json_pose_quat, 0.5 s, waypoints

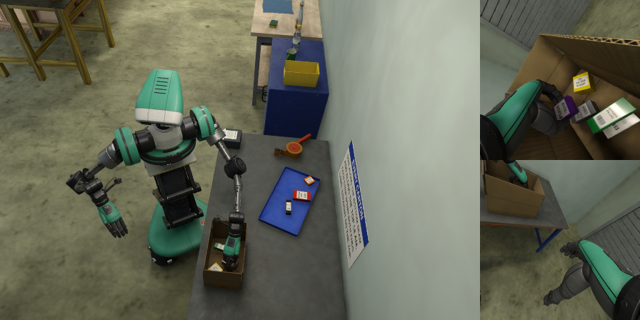R 379 -350 1079, 0 0 -100, 97 26 0, 96, tips 15 -10 123, 21 104 124, 4 104 126, -12 105 122, -28 103 103. L 665 91 892, 13 12 -98, -68 74 0, 35, tips 15 -21 124, 24 -72 125, 6 -71 125, -10 -43 56, -22 -42 51. Base. Camera 1302 -220 2457, -58 30 -76, 43 90 3
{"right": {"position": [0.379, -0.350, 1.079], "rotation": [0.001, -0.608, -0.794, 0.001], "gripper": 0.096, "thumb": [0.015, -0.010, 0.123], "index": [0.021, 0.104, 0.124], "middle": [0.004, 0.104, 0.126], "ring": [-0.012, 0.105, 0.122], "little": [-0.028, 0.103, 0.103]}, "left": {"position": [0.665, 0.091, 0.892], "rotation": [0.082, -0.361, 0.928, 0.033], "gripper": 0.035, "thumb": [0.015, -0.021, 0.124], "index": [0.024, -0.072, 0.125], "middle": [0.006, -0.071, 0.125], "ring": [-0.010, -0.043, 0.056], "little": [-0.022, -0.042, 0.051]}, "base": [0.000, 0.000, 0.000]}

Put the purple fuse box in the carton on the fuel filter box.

{"right": {"index": [0.021, 0.104, 0.125]}, "left": {"position": [0.665, 0.091, 0.841], "rotation": [0.084, -0.361, 0.928, 0.032], "gripper": 0.021, "thumb": [0.016, -0.035, 0.121], "index": [0.023, -0.066, 0.124], "middle": [0.006, -0.063, 0.123], "ring": [-0.010, -0.043, 0.055]}}
